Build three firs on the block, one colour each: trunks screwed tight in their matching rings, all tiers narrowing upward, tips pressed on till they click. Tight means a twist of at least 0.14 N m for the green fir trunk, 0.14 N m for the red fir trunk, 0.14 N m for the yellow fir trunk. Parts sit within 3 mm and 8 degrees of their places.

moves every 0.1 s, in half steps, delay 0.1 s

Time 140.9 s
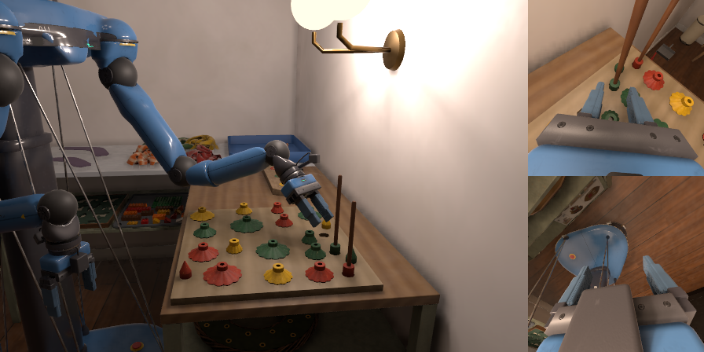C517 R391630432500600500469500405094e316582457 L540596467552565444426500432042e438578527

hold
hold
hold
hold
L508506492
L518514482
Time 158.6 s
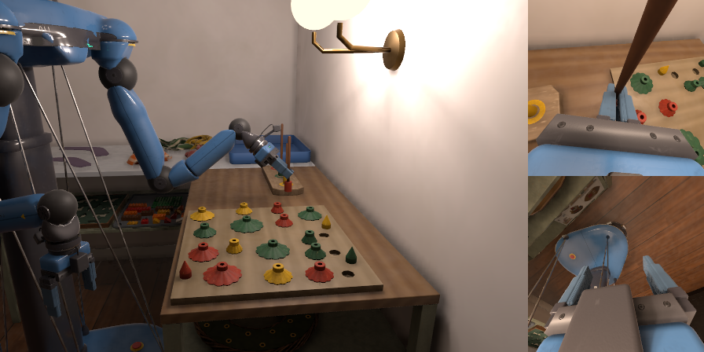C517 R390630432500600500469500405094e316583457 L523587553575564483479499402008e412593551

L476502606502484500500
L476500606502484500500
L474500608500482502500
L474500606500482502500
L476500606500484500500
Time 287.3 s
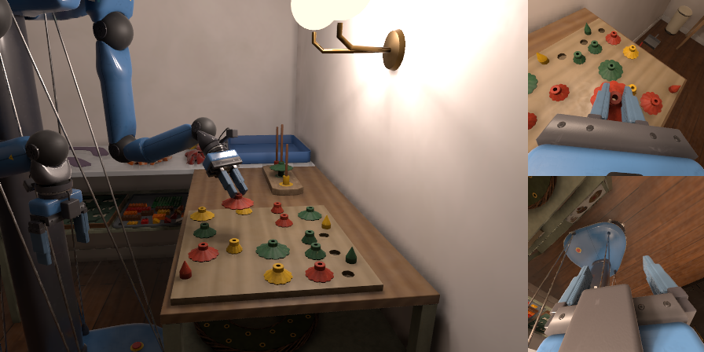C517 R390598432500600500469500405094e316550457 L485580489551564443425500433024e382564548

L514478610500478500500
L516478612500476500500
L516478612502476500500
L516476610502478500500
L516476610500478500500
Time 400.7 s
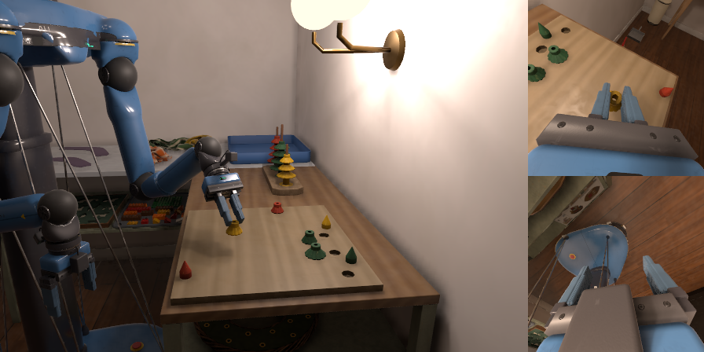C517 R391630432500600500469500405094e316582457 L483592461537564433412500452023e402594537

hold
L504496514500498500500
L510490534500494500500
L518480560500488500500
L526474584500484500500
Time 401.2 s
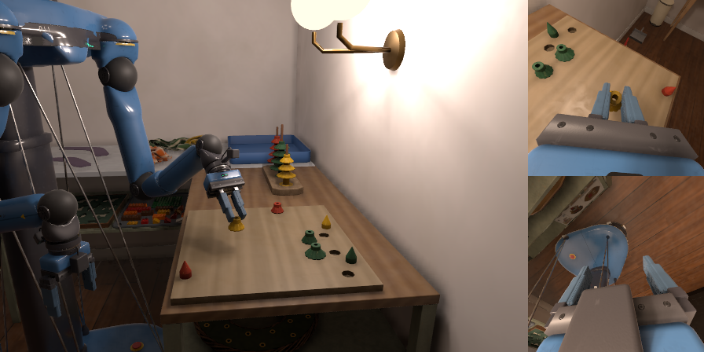C517 R391630432500600500469500405094e316582457 L485590468540564435415500448023e402595538

L532472598500480500500
L534470602500478500500
L536468604500478500500
L536468602500480500500
L534470602502480500500
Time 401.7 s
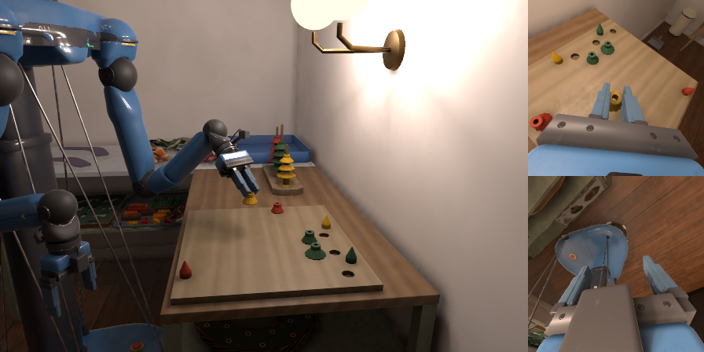C517 R391630432500600500469500405094e316582457 L494582496552564443426499433023e404595543

L534470604502478500500
L536468604500478500500
L536468604500478500500
L534470606502480500500
L534468604502480500500
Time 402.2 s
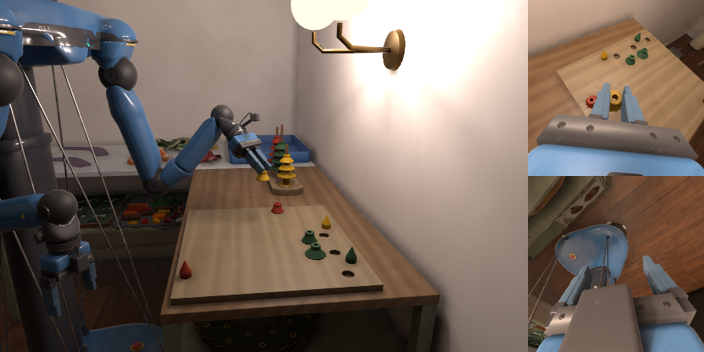C517 R391630432500600500469500405094e316582457 L504574525562564454440500420023e412593548

L536468604500478500500
L536470604500478500500
L534470604500478500500
L534468604502478500500
L534468604502480500500
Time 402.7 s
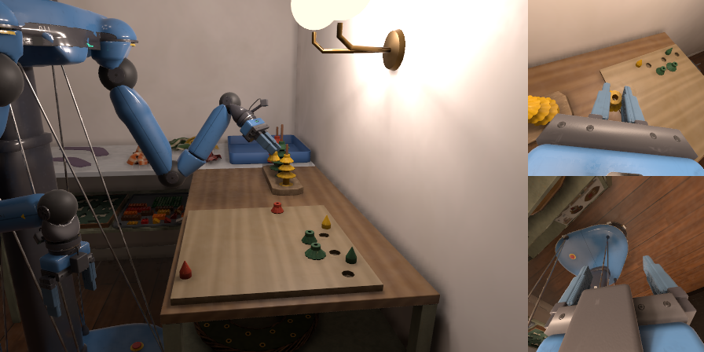C517 R391630432500600500469500405094e316582457 L513565554569564468458500409023e423588558

L534470604500480500500
L534474606500478500500
L534476606500478500500
L532482602502478498500
L530490596502480498500
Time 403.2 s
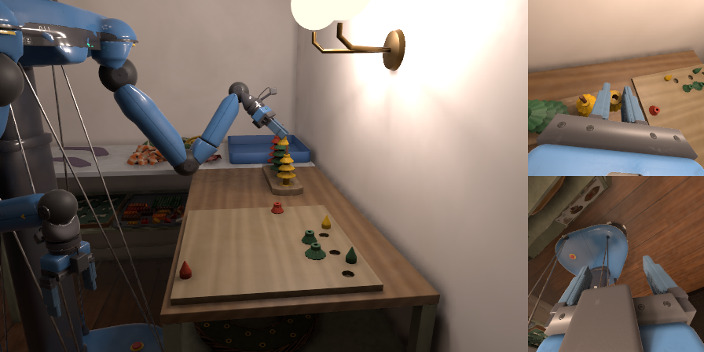C517 R391630432500600500469500405094e316582457 L523558583574564482476500403023e432581570

L522502568500486500500
L512512538500492500500
L504510514
hold
hold
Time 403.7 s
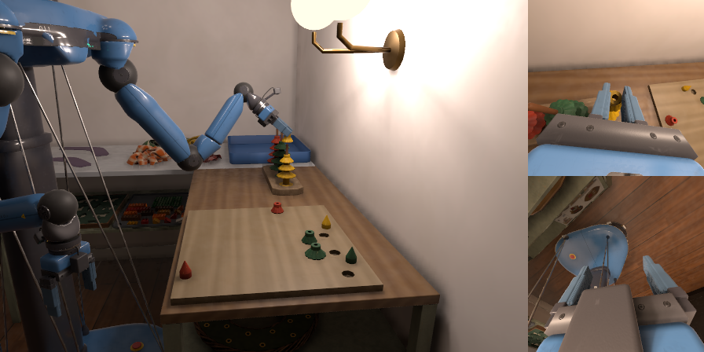C517 R391630432500600500469500405094e316582457 L526560593576564487483500401023e433579573

L500500500
hold
L500504500
L500512500
L500520500500498500500
L498524500
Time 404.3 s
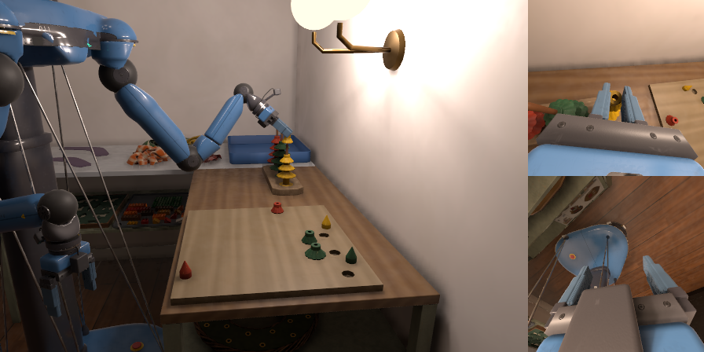C517 R391630432500600500469500405094e316582457 L526562593576564487483500401023e431580572

L498530500
L500538500
L500538500
L500528500
L500516500500500500519
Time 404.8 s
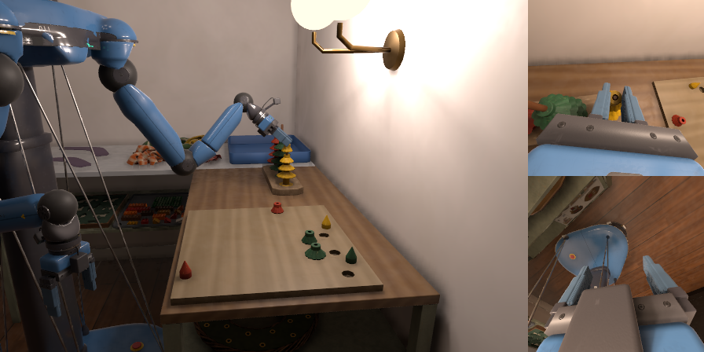C517 R391630432500600500469500405094e316582457 L526571593576564487484500401023e427583570

hold
L500502500
hold
hold
hold
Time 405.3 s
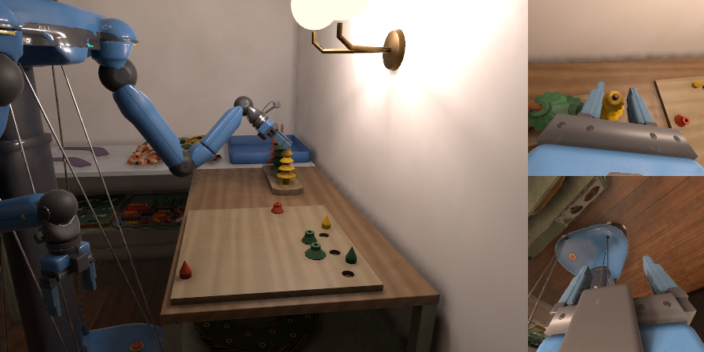C517 R391630432500600500469500405094e316582457 L526572593576564488484500401042e426584569

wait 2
L486492502
L472486502
L462480500500502500500
L458480492
L470486462500506500500
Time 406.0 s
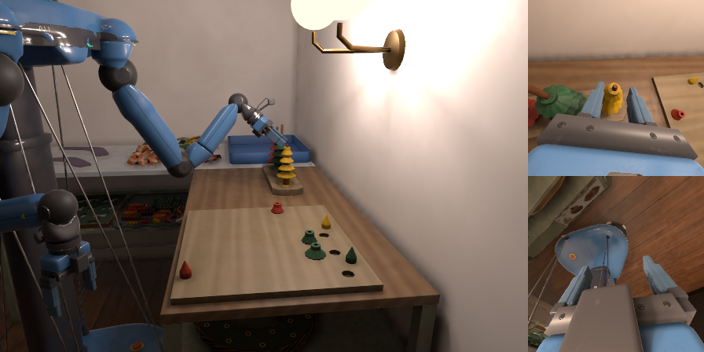C517 R391630432500600500469500405094e316582457 L518569593576564487483500401042e424585570

L486496428500512500500
L498504404500514500500
L506510394500516500500
L512514392500518500500
L514516394500516500500
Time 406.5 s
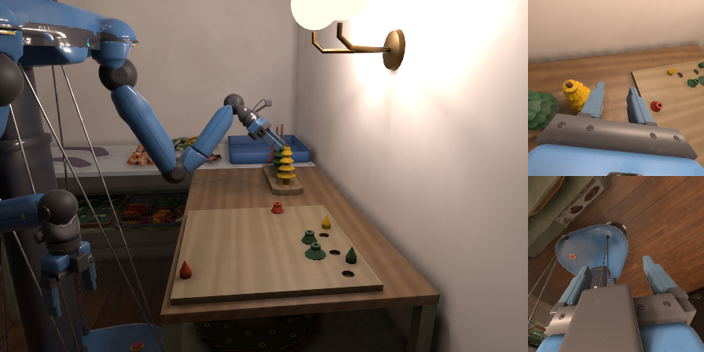C517 R391630432500600500469500405094e316582457 L518570568573564477470500405042e421588560

L514516396500516500500
L514520394500516500500
L516520394498518500500
L516520396498518500500
L516518396500516500500
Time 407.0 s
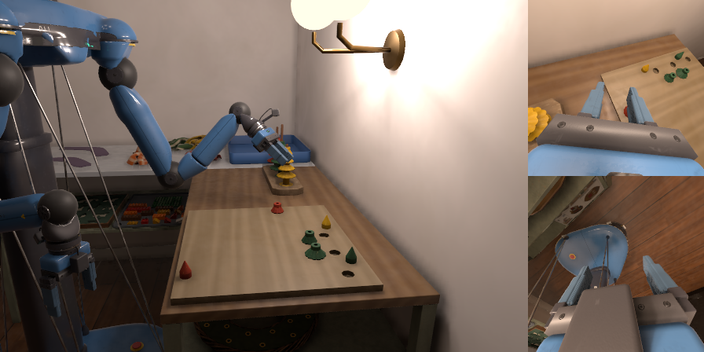C517 R391630432500600500469500405094e316582457 L522575539569564466455500410042e421589551

L516518396500516500500
L516518394500516500500
L516518394500516500500
L516518396498516500500
L516520396498516500500
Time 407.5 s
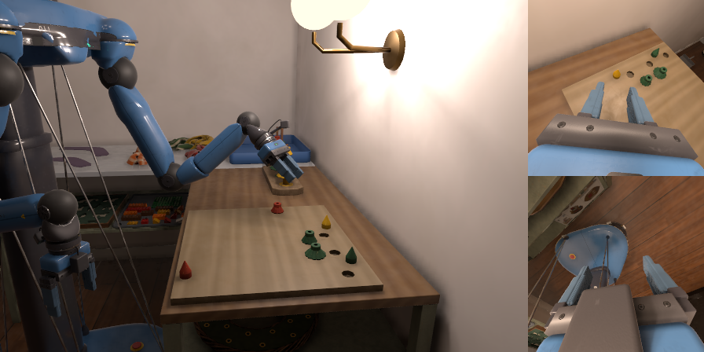C517 R391630432500600500469500405094e316582457 L527581509563565456443500418042e424588542

L516520396500516500500
L516520398500516500500
L516520398500516498500
L516520396500516498500
L516520396498516500500
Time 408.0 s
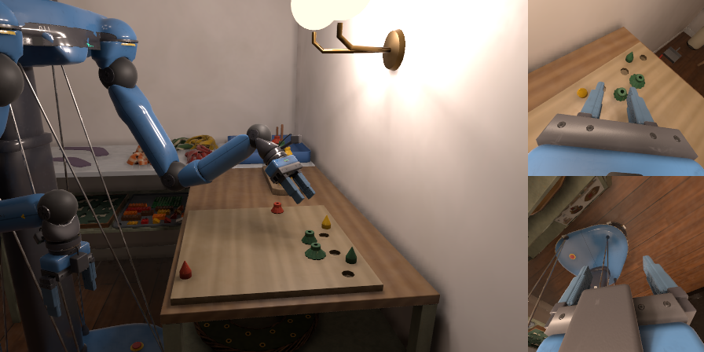C517 R391630432500600500469500405094e316582457 L531587480555564447431501428042e430584533

L516520398498516500500
L514526404500516500500
L512530418500514500500
L510530446
L506526474500504500500
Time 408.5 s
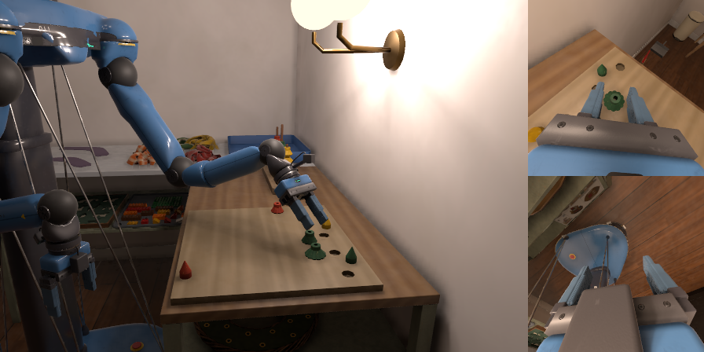C517 R391630432500600500469500405094e316582457 L535595456548565441422500437042e436578524

L502516494
hold
hold
hold
L500508500
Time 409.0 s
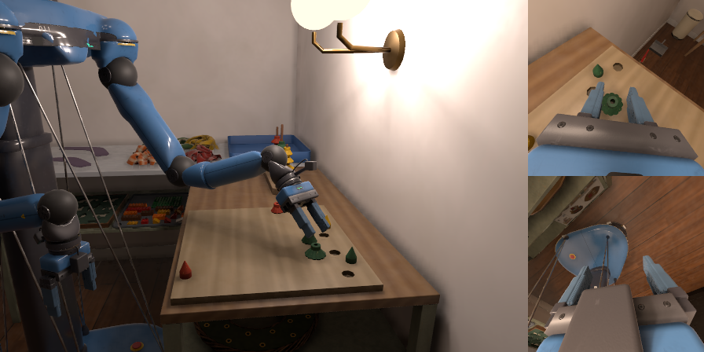C517 R391630432500600500469500405094e316582457 L535597456547565440422500438042e437577523

L500518502
L500528502
L500532502
L500530500
L500520500500500498460
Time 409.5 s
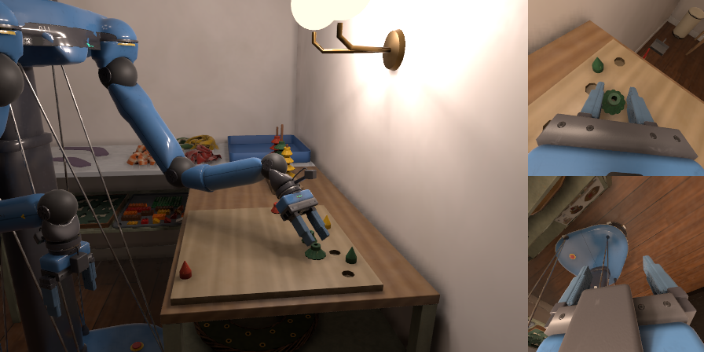C517 R391630432500600500469500405094e316582457 L535604456547565440422500438042e436578524

L500510500500500498460
L500504500500500500460
L500500500500500500465
hold
hold
